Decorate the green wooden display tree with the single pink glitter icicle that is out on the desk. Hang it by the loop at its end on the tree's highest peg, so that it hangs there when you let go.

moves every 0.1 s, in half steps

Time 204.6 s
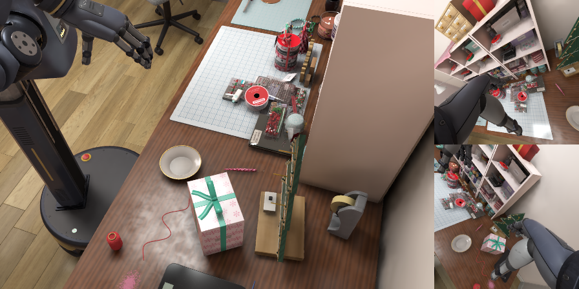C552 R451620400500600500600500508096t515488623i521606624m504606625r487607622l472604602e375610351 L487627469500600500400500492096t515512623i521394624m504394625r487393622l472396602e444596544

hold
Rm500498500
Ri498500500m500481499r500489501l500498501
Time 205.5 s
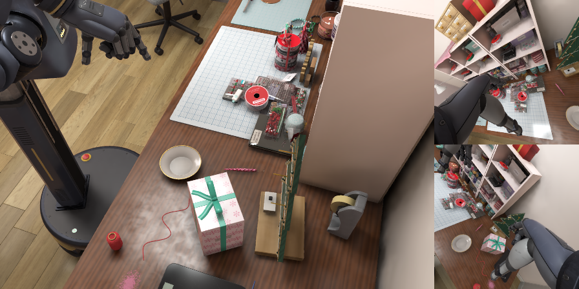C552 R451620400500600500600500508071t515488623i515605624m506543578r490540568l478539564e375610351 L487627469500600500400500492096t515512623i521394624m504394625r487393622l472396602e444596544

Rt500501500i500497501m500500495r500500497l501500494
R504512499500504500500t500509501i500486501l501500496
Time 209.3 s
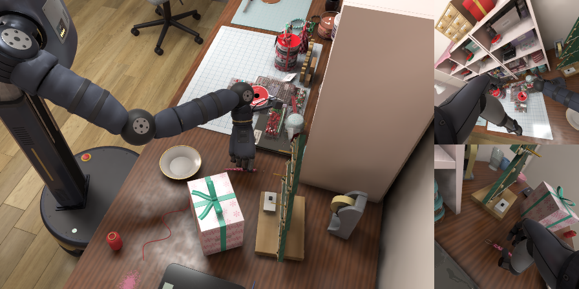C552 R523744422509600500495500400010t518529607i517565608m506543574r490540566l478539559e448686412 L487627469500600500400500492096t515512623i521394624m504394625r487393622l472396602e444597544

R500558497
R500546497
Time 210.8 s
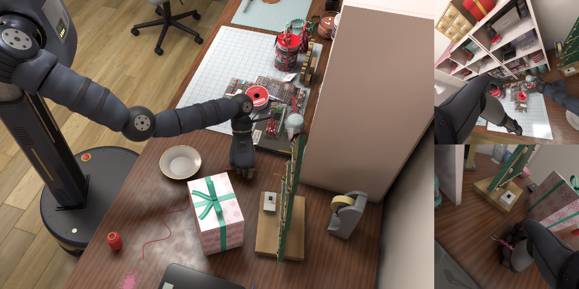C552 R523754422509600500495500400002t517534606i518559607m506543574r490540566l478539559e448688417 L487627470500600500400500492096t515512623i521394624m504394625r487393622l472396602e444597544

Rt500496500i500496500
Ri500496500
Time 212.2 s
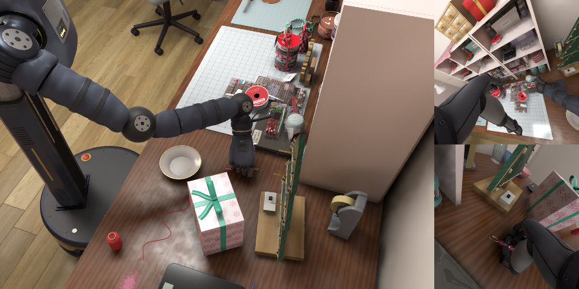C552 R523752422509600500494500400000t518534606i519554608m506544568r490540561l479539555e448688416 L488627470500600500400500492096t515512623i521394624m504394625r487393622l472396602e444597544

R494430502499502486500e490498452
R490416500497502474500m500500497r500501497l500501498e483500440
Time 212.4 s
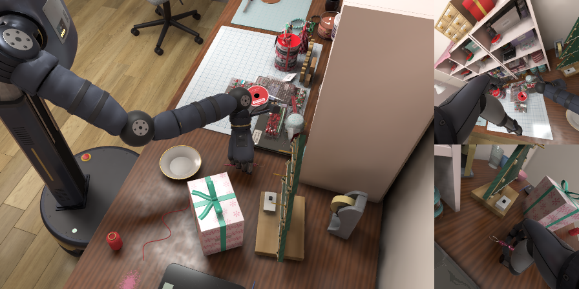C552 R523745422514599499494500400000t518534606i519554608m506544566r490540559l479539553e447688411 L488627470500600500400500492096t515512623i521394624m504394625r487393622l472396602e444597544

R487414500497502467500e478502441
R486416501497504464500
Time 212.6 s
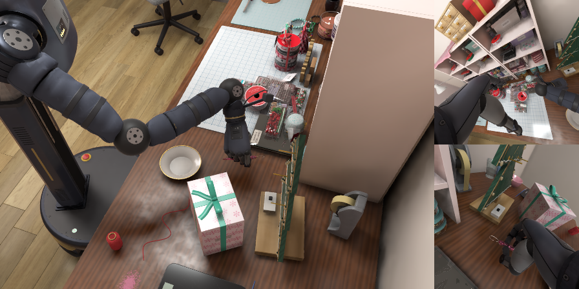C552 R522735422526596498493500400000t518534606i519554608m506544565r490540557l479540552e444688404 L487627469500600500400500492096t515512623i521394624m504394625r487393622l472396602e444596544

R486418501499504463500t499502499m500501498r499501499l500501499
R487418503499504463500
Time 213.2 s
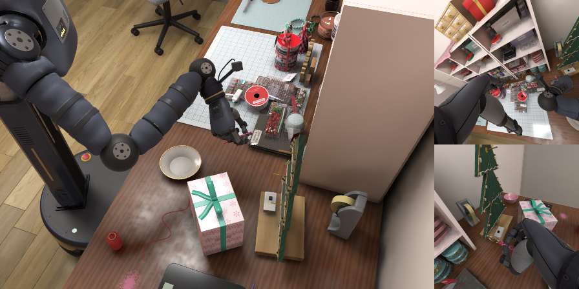C552 R519709421564577493489500401001t517534607i519554608m506545563r490543556l478542551e439687392 L487627470500600500400500492096t515512623i521394624m504394625r487393622l472396602e444596544

R497446451499504463500
R499452437497504464500e460500450
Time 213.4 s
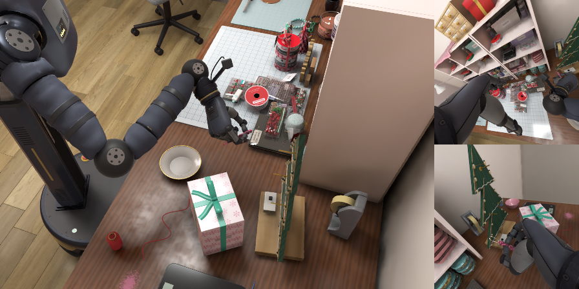C552 R519702416574567492488501401001t517534607i519554608m506545563r490543556l478542551e436686387 L487627470500600500400500492096t515512623i521394624m504394625r487393622l472396602e444597544

R499456432496502463500e451514457
R499458432497502461500e447522465
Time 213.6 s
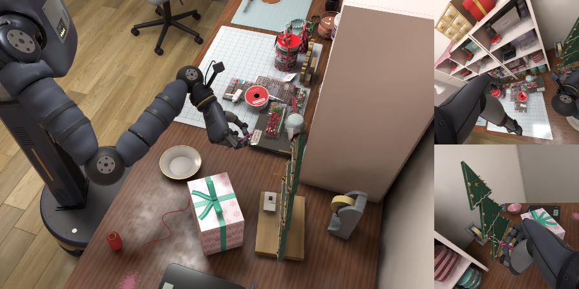C552 R520697409583556491487502401001t517534607i519554608m506545563r490543556l478542551e431688382 L488627469500600500400500492096t515512623i521394624m504394625r487393622l472396602e444596544

R499456432497504461500e446522474
R499456432496504463500e448522480
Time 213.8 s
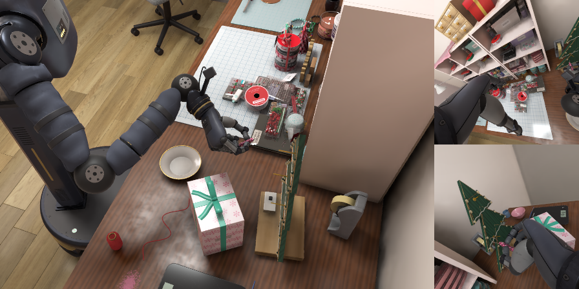C552 R520691401590543489486503401000t517534606i519554608m506545563r490543556l478542551e425690379 L487627469500600500400500492096t515512623i521394624m504394625r487393622l472396602e444596544

R502458432496504463500e447528488
R502458432497504461500e449534497
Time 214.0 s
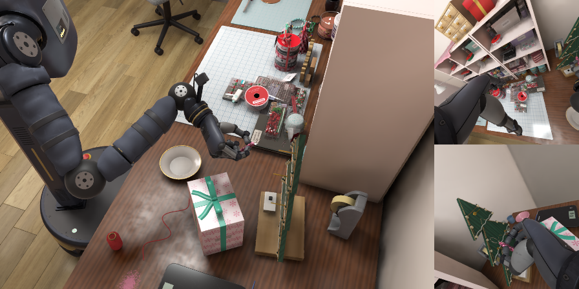C552 R520686393595530487486504401000t517534606i519554608m506545563r490543556l478542551e419693377 L487627469500600500400500492096t515512623i521394624m504394625r487393622l472396602e444596544

R502456432497504461500e454532503
R506458434496504463500e463528509
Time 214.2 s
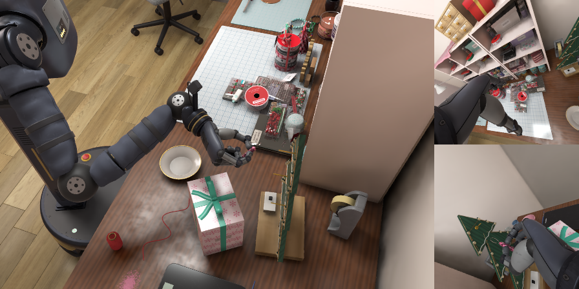C552 R521681386598516486485505401000t517534606i519554608m506545563r490543556l478542551e414696377 L488627469500600500400500492096t515512623i521394624m504394625r487393622l472396602e444597544

R519466447495504465500e484530525
R534476463498504471500e505532542
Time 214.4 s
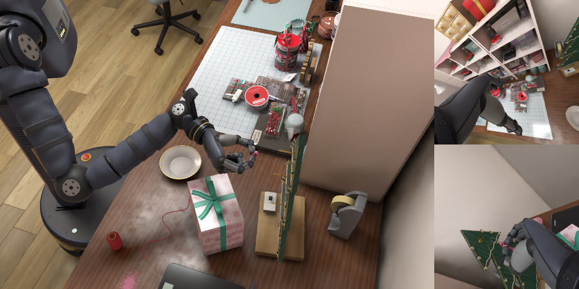C552 R523676379599503485485505401000t517534606i519554608m506545563r490543556l478542551e412699380 L487627469500600500400500492096t515512623i521394624m504394625r487393622l472396602e444597544

R539488479498502478500e519526549
R534494491499502486500e520518545
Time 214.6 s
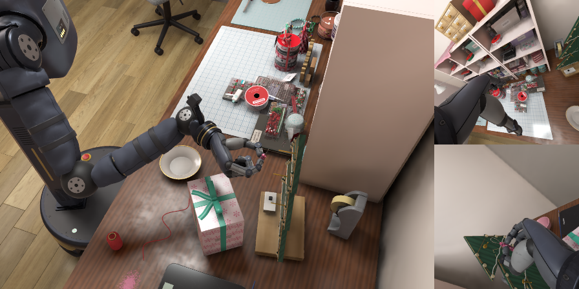C552 R527674376599494484484506401000t517534606i519554608m506545563r490543556l478542551e414702385 L487627469500600500400500492096t515512623i521394624m504394625r487393622l472396602e444596544

R519498498e512510528
R506498501500500497500
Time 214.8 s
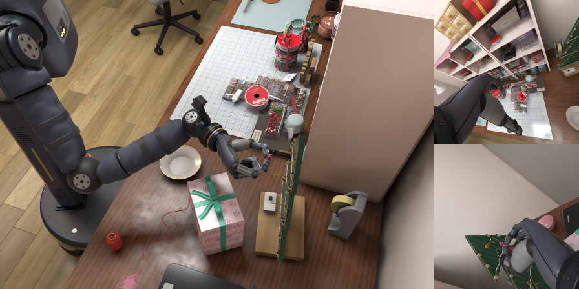C552 R530674376598492483484506402000t517534606i519554608m506545563r490543556l478542551e415703388 L488627470500600500400500492096t515512623i521394624m504394625r487393622l472396602e444596544

hold
hold
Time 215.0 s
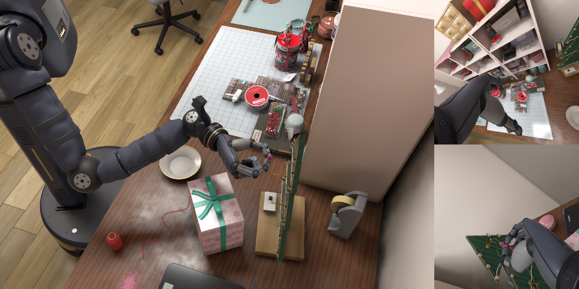C552 R530674376598491484484507401000t517534606i519554608m506545563r490543556l478542551e415703388 L487627469500600500400500492096t515512623i521394624m504394625r487393622l472396602e444596544

R504496502
R510492503e510506515
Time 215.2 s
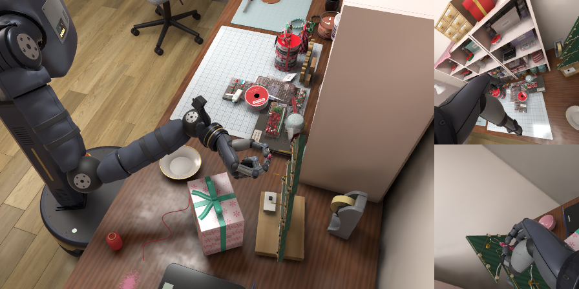C552 R530674376598491484484507401000t517534606i519554608m506545563r490543556l478542551e416703389 L487627469500600500400500492096t515512623i521394624m504394625r487393622l472396602e444596544

R514494502e511508524
R516500500e512508521
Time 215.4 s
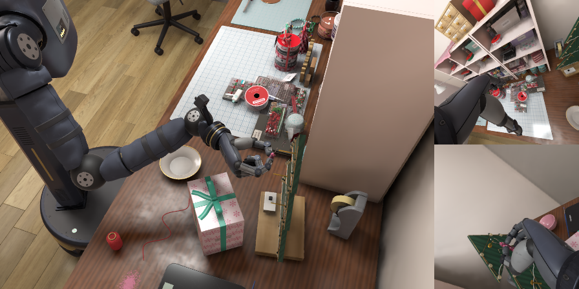C552 R531673376598491484484507401000t517534606i519554608m506545563r490543556l478542551e417704391 L488627469500600500400500492096t515512623i521394624m504394625r487393622l472396602e444596544

R516500498e512504518
R516502498e512504521
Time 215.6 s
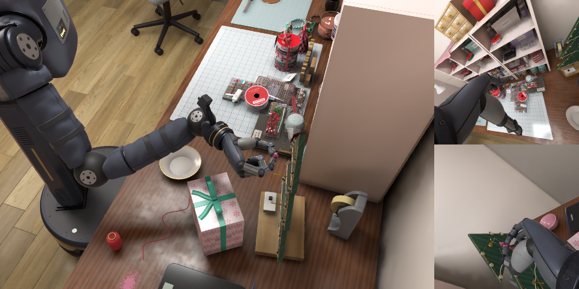C552 R533673376598491484484507401000t517534606i519554608m506545563r490543556l478542551e419705393 L487627470500600500400500492096t515512623i521394624m504394625r487393622l472396602e444597544

R516502498e512504521
R513504497e511504520
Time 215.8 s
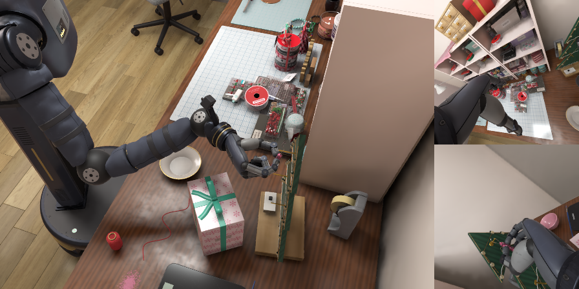C552 R535674376598491484484507401000t517534606i519554608m506545563r490543556l478542551e420705396 L487627469500600500400500492096t515512623i521394624m504394625r487393622l472396602e444596544

R512504498e508504519
R508506501e507504518
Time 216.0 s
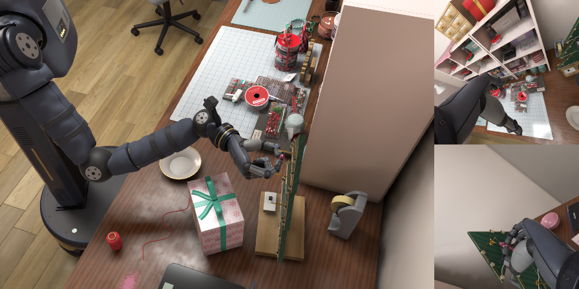C552 R536674376598491484484507401000t517534606i519554608m506545563r490543556l478542551e421706398 L488627469500600500400500492096t515512623i521394624m504394625r487393622l472396602e444596544

R504504499e503504510
hold
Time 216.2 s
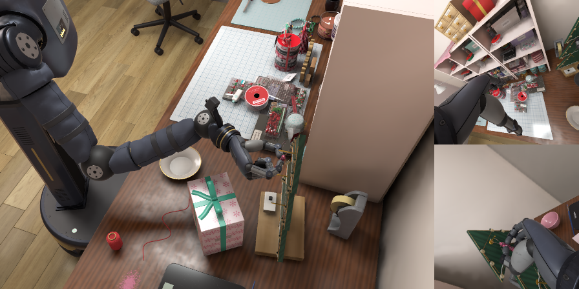C552 R537674376598491484484507401000t517534606i519554608m506545563r490543556l478542551e421706399 L488627469500600500400500492096t515512623i521394624m504394625r487393622l472396602e444597544

hold
hold
Rt500501499i501497498
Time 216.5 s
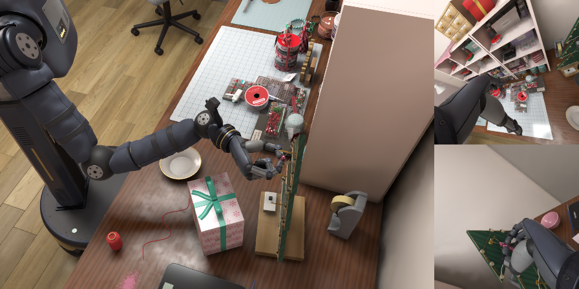C552 R537675375598491484484507401000t517534606i519554608m506545563r490543556l478542551e421706399 L487627469500600500400500492096t515512623i521394624m504394625r487393622l472396602e444597544

Rt499500500i500499500
Rt500498500i500502500
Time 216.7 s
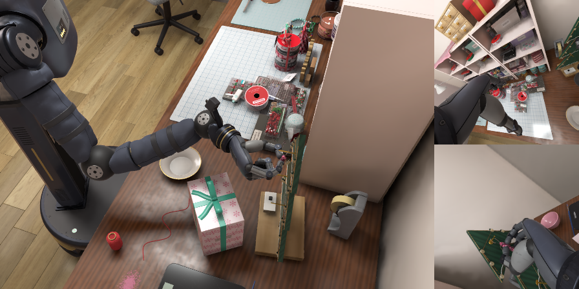C552 R537675375598491484484507401001t517534606i519554608m506545563r490543556l478542551e421706399 L487627469500600500400500492096t515512623i521394624m504394625r487393622l472396602e444597544

Rt500497500i499503500
Rt500495501i499504500
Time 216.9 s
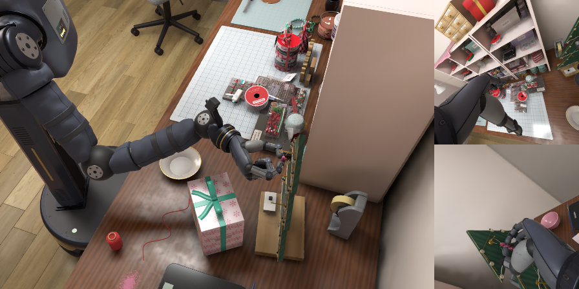C552 R537675375598491484484507401003t517532606i518556608m506545563r490543556l478542551e421706399 L487627469500600500400500492096t515512623i521394624m504394625r487393622l472396602e444597544

Rt500493501i499510500m500499503r500499502l500499501
Rt500493500i499511500m500500506r500497503l501498505
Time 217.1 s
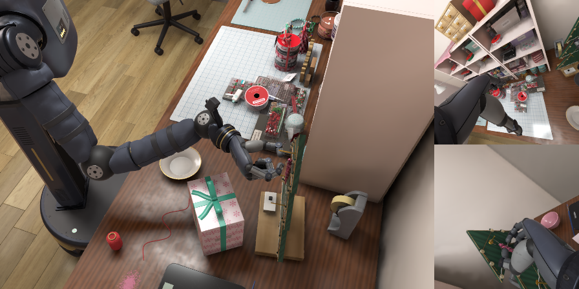C552 R537675375598491484484507401010t517528607i518562608m506544564r490542557l478541551e421706399 L487627469500600500400500492096t515512623i521394624m504394625r487393622l472396602e444597544

Rt500497499i499509499m500500506r500498506l500499504
Rm500500506r500499504l501498504
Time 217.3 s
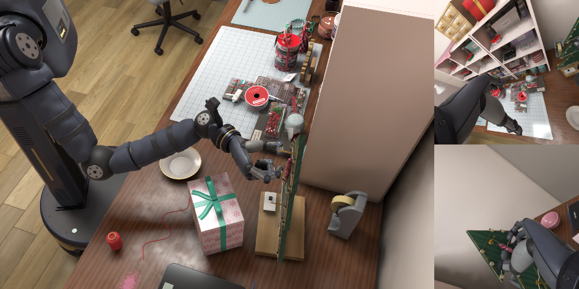C552 R537675375598491484484507401016t517525606i517567608m506544569r490540560l478540555e421706399 L487627469500600500400500492096t515512623i521394624m504394625r487393622l472396602e444597544

Rm500500505l500499504
Rm500499505r500501504l501499504
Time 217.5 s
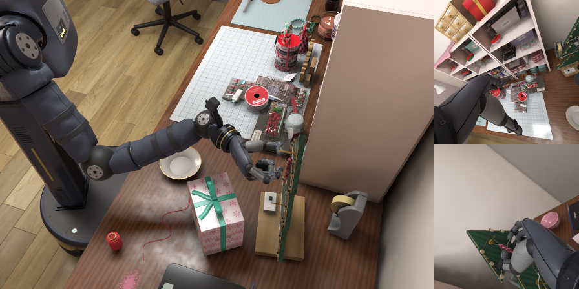C552 R537675375598491484484507401015t517526606i517568607m506544572r490541562l478539557e421706399 L487627469500600500400500492096t515512623i521394624m504394625r487393622l472396602e444597544

hold
R491498502r500500502
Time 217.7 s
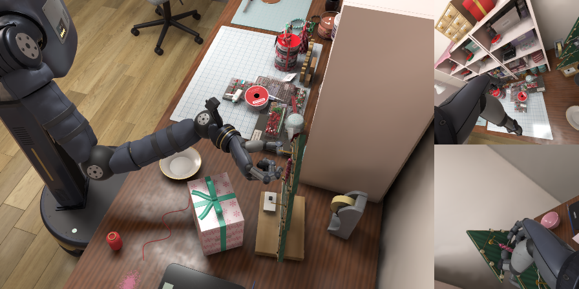C552 R537674375598491484484507401015t517526606i517568607m506543574r490541564l479539559e421706399 L488627469500600500400500492096t515512623i521394624m504394625r487393622l472396602e444597544

R478498505r500500502l500500501
R459496507r500499501
